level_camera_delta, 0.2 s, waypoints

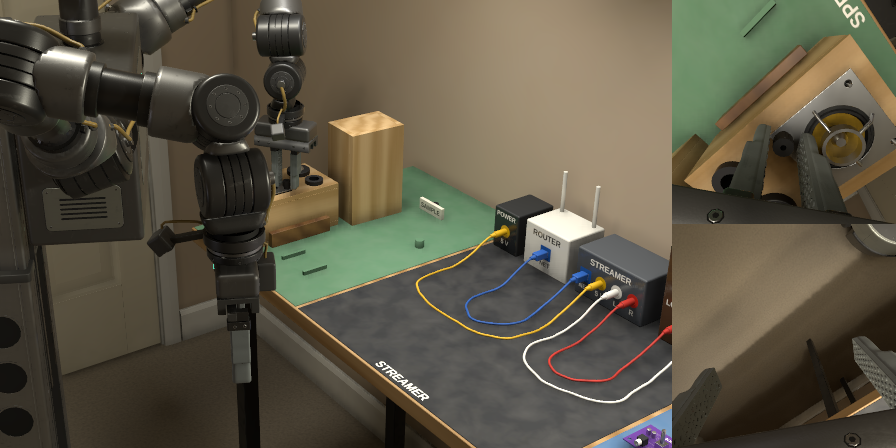R -113 710 1125, 0 100 0, -13 0 99, 110. L -93 869 1958, -1 100 0, -94 -1 35, 23. Camera 1782, 0 44 90, 100 0 0

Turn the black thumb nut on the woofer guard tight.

R500500500 L500500500500438500500
